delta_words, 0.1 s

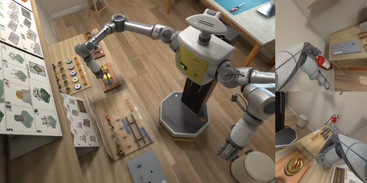R -359 1027 771, 0 100 0, 62 0 -78, 4, tips 16 36 134, 17 65 136, 7 47 80, -11 43 71. L 313 775 201, 0 100 0, 58 0 82, 104, tips 9 10 133, 25 -112 135, 6 -113 136, -11 -113 131. Base. Camera 2061, -7 85 52, 100 8 0

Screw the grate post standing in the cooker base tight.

R right 1 cw 2 close 4t501504500i501494500m500500500r500500500 L right 0 tipaway 0 close 1t500499501i500500500m501501499r500500500
